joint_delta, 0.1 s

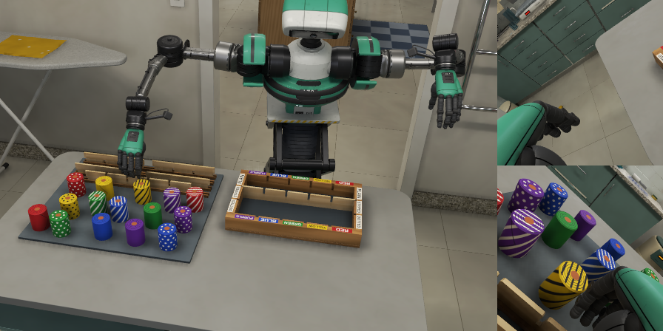R joints 83 103 -83 96 96 -37 -6, 473 -573 73, 10 -2 -99, 99 -5 10, 20, tips 15 30 124, 21 65 126, 4 64 125, -12 65 122, -28 66 110. L joints 110 90 -64 119 89 -88 29, 442 363 293, 0 0 -100, -100 0 0, 96, tips 15 12 123, 21 -106 124, 4 -106 125, -13 -107 122, -28 -104 102. Torso joints 189. Base. Camera 1906 -221 1057, -83 0 -55, -1 100 2

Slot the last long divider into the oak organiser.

R498499497500499505501499t500502500i500498500m500499500r500498500l501498500 B500500500
